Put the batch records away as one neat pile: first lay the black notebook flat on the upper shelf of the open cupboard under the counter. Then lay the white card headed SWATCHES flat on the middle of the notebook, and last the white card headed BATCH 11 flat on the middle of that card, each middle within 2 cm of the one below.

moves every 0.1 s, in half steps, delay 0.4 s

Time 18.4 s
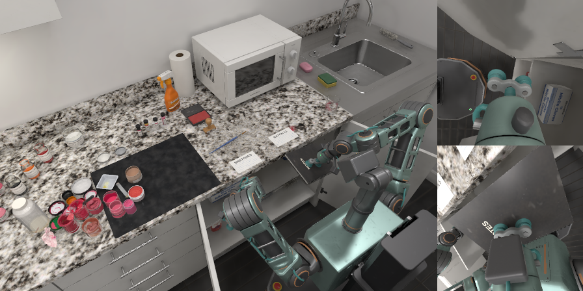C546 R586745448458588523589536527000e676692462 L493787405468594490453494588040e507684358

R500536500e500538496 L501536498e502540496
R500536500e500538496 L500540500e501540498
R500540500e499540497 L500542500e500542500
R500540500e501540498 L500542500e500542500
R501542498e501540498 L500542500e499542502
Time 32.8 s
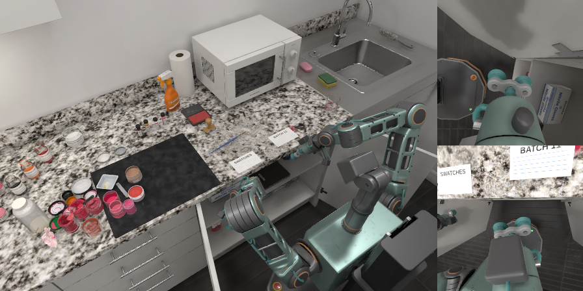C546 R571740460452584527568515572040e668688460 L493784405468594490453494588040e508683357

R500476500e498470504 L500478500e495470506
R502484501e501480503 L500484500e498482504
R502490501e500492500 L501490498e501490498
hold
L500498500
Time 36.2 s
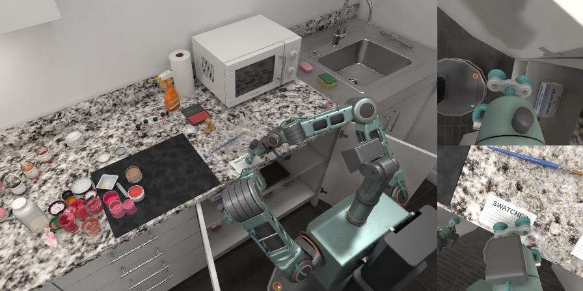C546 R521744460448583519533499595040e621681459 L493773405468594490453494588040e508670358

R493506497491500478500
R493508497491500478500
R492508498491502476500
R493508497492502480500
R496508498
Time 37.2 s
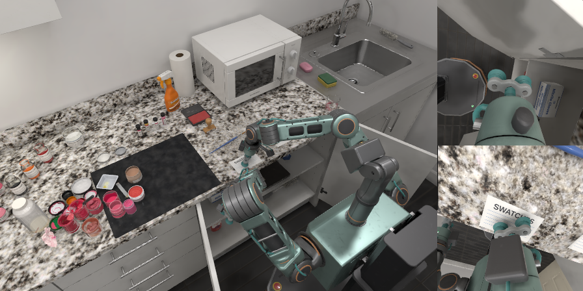C546 R517747459481598506533501594000e602685447 L493773404468594490453494588040e508670358

R500510500501500498500
R500512500
R500514500500500500500
R500500500
hold
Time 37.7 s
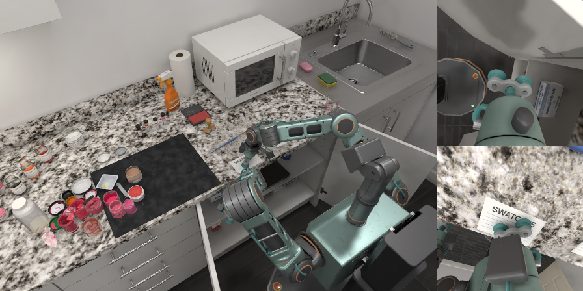C546 R517751459481598506533501594000e602686448 L493773405468594490453494588040e508670358

hold
hold
hold
hold
R505486498503500508500
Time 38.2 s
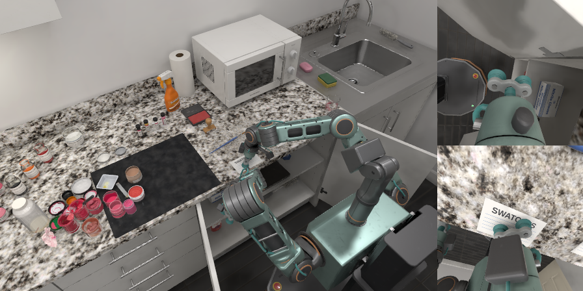C546 R517751459482598506533501594000e601686447 L493773405468594490453494588040e508670358

R513470495505500518500
R534454489508500526500
R556448485510500529500
R573454477510500527500
R584464471506500520500
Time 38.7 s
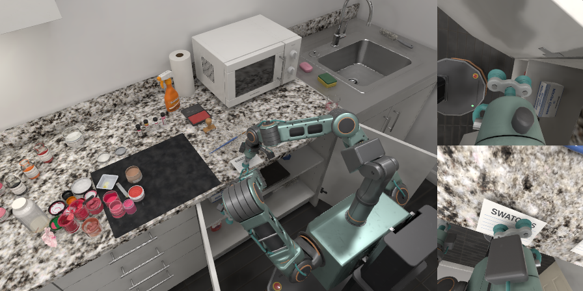C546 R518749459478597508533500594000e602685448 L493773405468594490453494588040e508670358

R588474469504500515500
R588482469503500512500
R585488470503500508500
R577492472502500505500e574496508
R561498478
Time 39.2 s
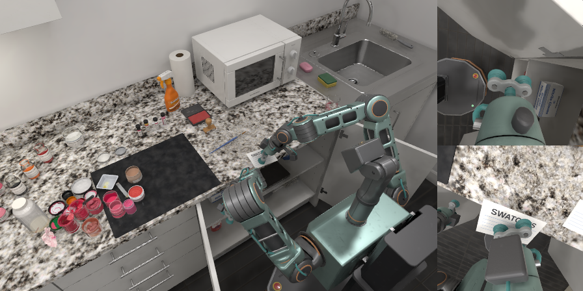C546 R536737453456588515533500594000e629675456 L493773405468594490453494588040e508670358

R544506486
R523506493
hold
hold
hold
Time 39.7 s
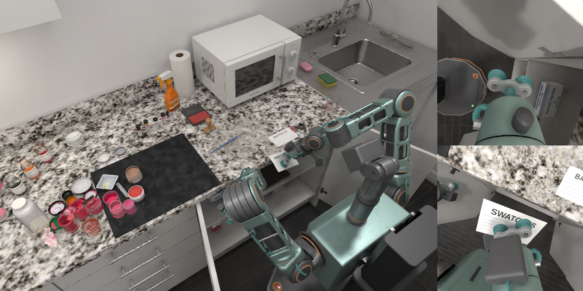C546 R556735446449584517533501594000e651673459 L493772405468594490453494588040e508670358

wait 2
L500502500
R500506500 L500506500
R500514500e498514499 L500512500e500512500
R500520500e500524500 L500520500e502522496
R500526500e501530498 L500526500e502530496
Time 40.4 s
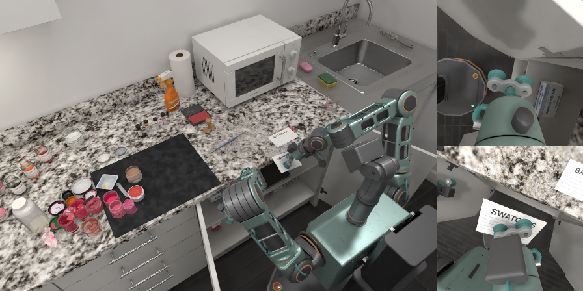C546 R558735445450585517533501594000e653673459 L493772405468594490453494588040e508670358

R500530500e501532498 L500532500e501534498
R500538500e500538500 L500538500e500538500
R500544500e497542501 L500544500e499542502
R500550500e496544503 L500550500e497544505
R500548500e496542503 L500550500e497544505
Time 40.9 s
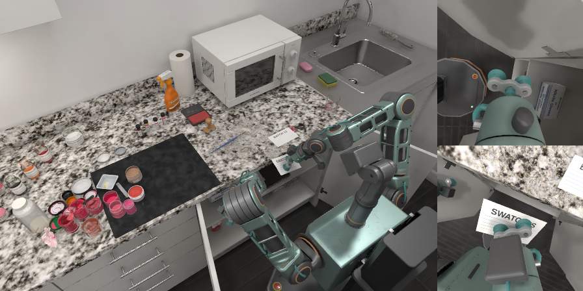C546 R558740445450585517533501594000e653677459 L493777405468594490453494588040e508674358

R500546500e497540501 L500544500e498542504
R500542500e498540499 L500540500e500540500
R501538498e500540500 L500538500e501540498
R501538498e500540500 L500540500e501540498
R502540501e500540500 L500542500e498542499
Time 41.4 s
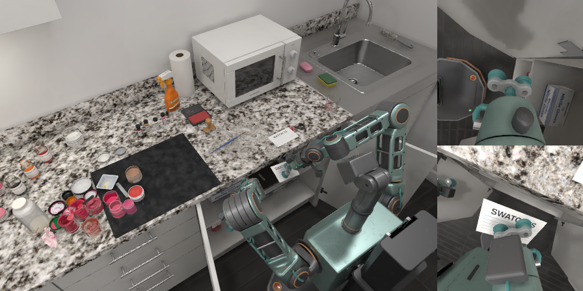C546 R558751445450585517533501594000e652689460 L493788405468594490453494588040e507686359

R500540500e500540500 L500540500e499540497
R500540500e500540500 L500540500e501540498
R500538500e500540500 L500538500e501540498
R500542500e500540500 L500540500e500540500
R500542500e500540500 L500540500e500540500
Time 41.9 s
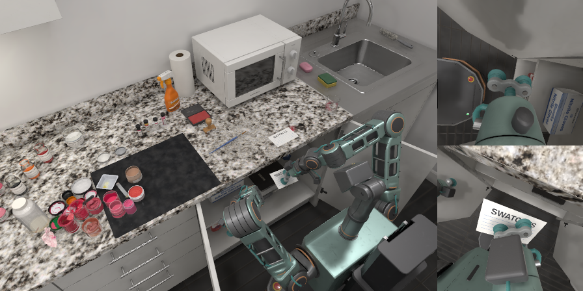C546 R558764445450585517533501594000e652700460 L493801405468594490453494588040e507697359

R500538500e500540500 L500540500e501540498
R500536500e500540500 L500538500e501540498
R500538500e500540500 L500538500e501540498
R500542500e500540500 L500542500e500540500
R500542500e500540500 L500542500e500542500
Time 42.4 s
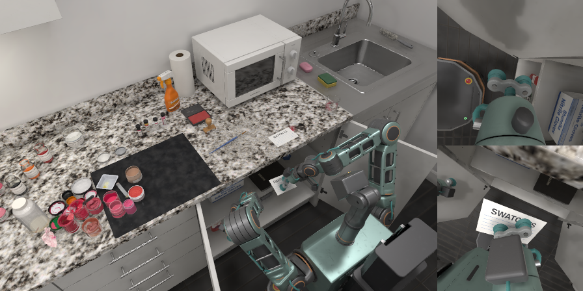C546 R558775445450585517533501594000e652711460 L493812405468594490453494588040e507708359

R500540500e500540500 L500538500e501540498
R500538500e500540500 L501538498e501540498
R500540500e499540502 L501542498e500540500
R500540500e500540500 L500540500e499540502
R500538500e500540500 L500538500e500540500
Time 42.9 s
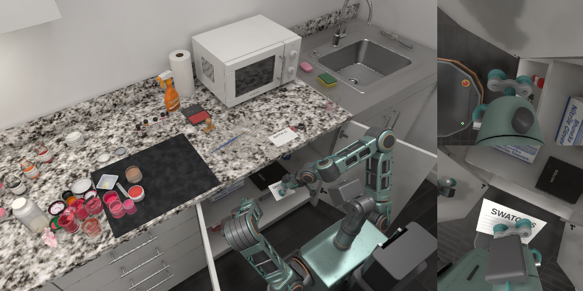C546 R558786445450585517533501594000e652722459 L493823405468594490453494588040e507720359

R502540501e500540500 L500540500e500540500
R502540501e500540500 L500540500e500540500
R500540500e498540499 L500540500e500540500
R500540500e498540499 L500540500e500540500
R500540500e498540499 L500540500e500540500
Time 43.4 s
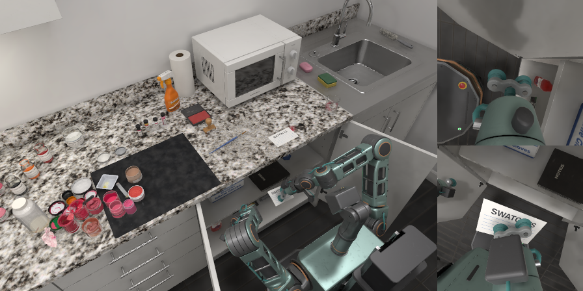C546 R558797445450585517533501594000e652733460 L493834405468594490453494588040e507731359

R500538500e500540500 L500538500e500540500
R500536500e500540500 L500536500e501540498
R500538500e500540500 L500538500e501540498
R500540500e500540500 L500540500e500540500
R500540500e498540499 L500540500e500540500
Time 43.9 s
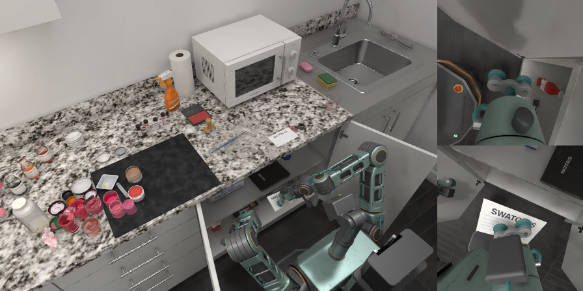C546 R558808445450585517533501594000e652744460 L493846405468594490453494588040e507742359

R501540498e498540499 L500540500e500540500
R501540498e500540500 L500538500e500540500
R500536500e500540500 L500536500e501538498
R500532500e501538498 L500532500e503538495
R500526500e504536495 L500526500e506534492
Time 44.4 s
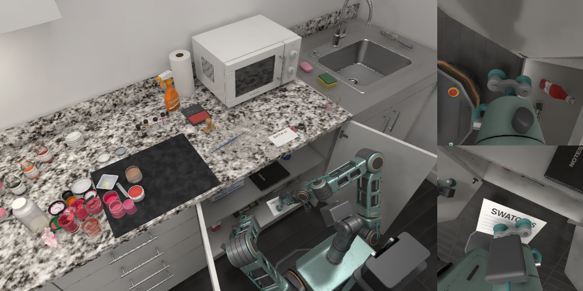C546 R558819445450585517533501594000e652755460 L493856405468594490453494588040e507753359

R500520500e502526496 L500520500e504526495
R500512500e500514500 L500514500e500514500
R500506500e499506502 Le499506502
hold
hold
